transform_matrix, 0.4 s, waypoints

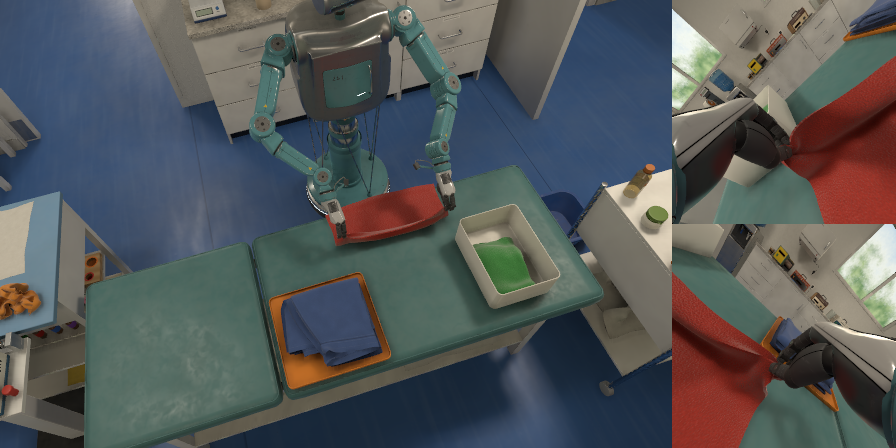R 663 -202 793, 30 0 -96, 96 0 30, 0, tips 25 46 122, 21 61 126, 4 51 123. L 676 210 794, 29 1 -96, -96 0 -29, 0, tips 10 -43 122, 17 -57 125, 4 -57 125. Base. Camera 1550 -379 2253, -54 10 -84, 28 96 -7
right matrix: 0.001 0.955 0.295 0.663 1.000 -0.001 -0.001 -0.202 -0.001 0.295 -0.955 0.793; gripper: 0.000; thumb: 0.025 0.046 0.122; index: 0.021 0.061 0.126; middle: 0.004 0.051 0.123
left matrix: 0.005 -0.958 0.288 0.676 -1.000 -0.004 0.006 0.210 -0.004 -0.288 -0.958 0.794; gripper: 0.000; thumb: 0.010 -0.043 0.122; index: 0.017 -0.057 0.125; middle: 0.004 -0.057 0.125
base: 0.000 0.000 0.000

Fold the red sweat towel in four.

right matrix: 0.003 0.925 0.380 0.630 1.000 -0.002 -0.003 -0.202 -0.002 0.380 -0.925 0.788; thumb: 0.020 0.068 0.110; index: 0.019 0.035 0.115; middle: 0.004 0.046 0.120
left matrix: 0.007 -0.928 0.373 0.639 -1.000 -0.007 0.001 0.211 0.002 -0.373 -0.928 0.790; thumb: 0.019 -0.067 0.110; index: 0.020 -0.037 0.116; middle: 0.005 -0.048 0.120
